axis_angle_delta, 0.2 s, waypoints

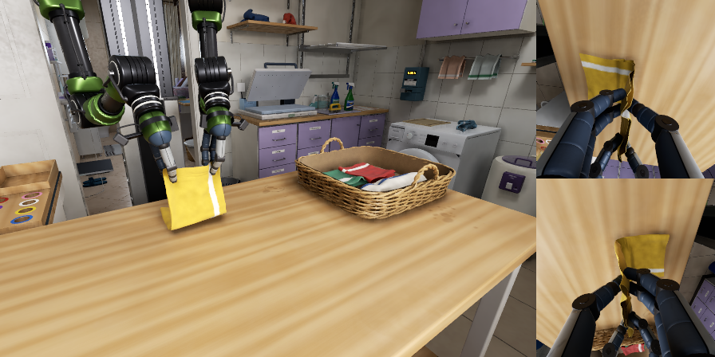R 545 -66 1032, -7 19 -98, -100 0 7, 0, tips 0 -5 147, 12 6 147, -12 6 148. L 545 36 1033, -7 -16 -99, 100 0 -7, 0, tips 0 5 147, 12 -8 148, -12 -6 147. Base. Camera 1187 -195 1263, -79 49 -36, 53 85 0

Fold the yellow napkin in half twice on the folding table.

right position: -0.9 0.1 -1.5; rotation: -0.01 -1.00 0.00 10.9; gripper: 0.0; thumb: 0.0 1.9 -1.0; index: 0.0 -1.3 -0.6; middle: 0.0 -1.5 -0.7
left position: -1.2 0.1 -1.5; rotation: 0.04 -1.00 0.00 10.7; thumb: 0.0 -1.9 -1.1; index: 0.0 1.7 -0.8; middle: 0.0 1.3 -0.6
base: 0.0 0.0 0.0
